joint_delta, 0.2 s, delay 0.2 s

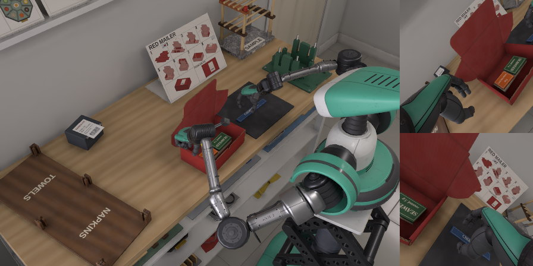R joints 85 64 -86 119 49 -72 69, 509 -217 112, 1 0 -100, 99 -12 1, 42, tips 15 18 124, 24 76 125, 6 76 125, -10 40 66, -21 39 60. L joints 57 50 -35 110 61 -83 18, 529 193 201, 1 -1 -100, -92 40 -1, 28, tips 15 -25 124, 24 -68 125, 7 -68 125, -10 -40 66, -21 -39 60. Torso joints 270. Base. Camera -58 1029 1330, 38 -59 -71, -84 -55 0

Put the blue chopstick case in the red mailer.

R479588517456533572415502t500499500i500501500m500500500r500500500l501500500 L500500500500500500499501t500500500i500500500m500500500r500500500l501500500 B500500500
